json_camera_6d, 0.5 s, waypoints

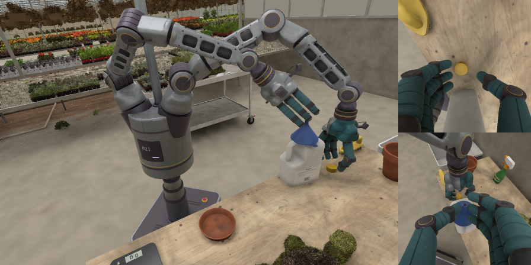R 448 -77 952, 76 58 28, -1 45 -89, 15, tips 0 -23 232, 37 20 235, 0 20 235, -37 20 235. L 663 136 1095, 10 88 47, 9 47 -88, 70, tips 0 51 232, 37 -48 234, 0 -48 234, -37 -48 234. Camera 784, -10 -87 -49
{"right": {"position": [0.448, -0.077, 0.952], "rotation": [0.645, -0.679, -0.352, -0.014, 0.450, -0.893], "gripper": 0.015, "thumb": [0.000, -0.023, 0.232], "index": [0.037, 0.020, 0.235], "middle": [0.000, 0.020, 0.235], "ring": [-0.037, 0.020, 0.235]}, "left": {"position": [0.663, 0.136, 1.095], "rotation": [0.991, -0.130, 0.035, 0.092, 0.465, -0.880], "gripper": 0.070, "thumb": [0.000, 0.051, 0.232], "index": [0.037, -0.048, 0.234], "middle": [0.000, -0.048, 0.234], "ring": [-0.037, -0.048, 0.234]}}

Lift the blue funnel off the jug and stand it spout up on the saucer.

{"right": {"position": [0.450, -0.076, 0.953], "rotation": [0.642, -0.681, -0.352, -0.015, 0.448, -0.894], "gripper": 0.009, "thumb": [0.000, -0.022, 0.232], "index": [0.037, 0.018, 0.234], "middle": [0.000, 0.018, 0.234], "ring": [-0.037, 0.018, 0.234]}, "left": {"position": [0.662, 0.136, 1.095], "rotation": [0.991, -0.129, 0.035, 0.092, 0.465, -0.880], "gripper": 0.071, "thumb": [0.000, 0.051, 0.232], "index": [0.037, -0.048, 0.234], "middle": [0.000, -0.048, 0.234], "ring": [-0.037, -0.048, 0.234]}}
